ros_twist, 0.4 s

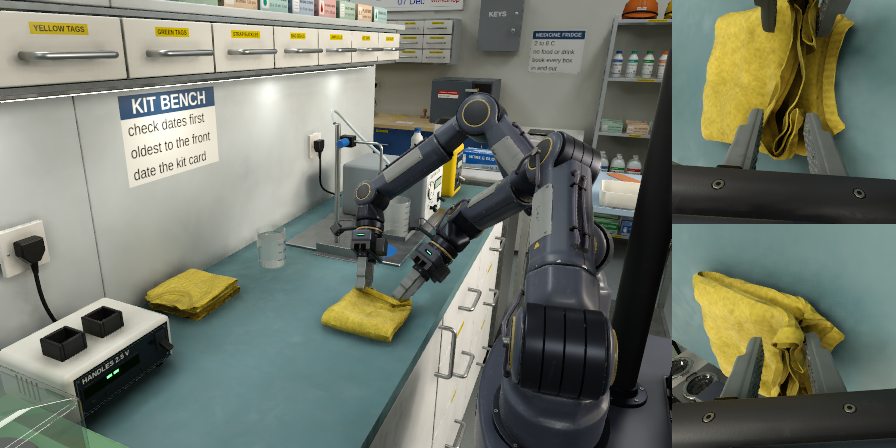R 487 -133 42, -20 60 -78, 2 -79 -61, 34. L 396 -131 42, 45 56 -69, 3 -79 -62, 34. Base. Camera 58 833 567, 44 -84 -33, -89 -46 1

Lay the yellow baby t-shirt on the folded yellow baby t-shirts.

right_twist: {linear: {x: 0.000, y: -0.003, z: -0.001}, angular: {x: 0.00, y: 0.00, z: 0.00}}
right_gripper: {position: 0.034}
left_twist: {linear: {x: 0.001, y: -0.007, z: 0.001}, angular: {x: 0.00, y: 0.00, z: 0.00}}
left_gripper: {position: 0.034}
cmd_vel: {linear: {x: 0.000, y: 0.000}, angular: {z: 0.000}}
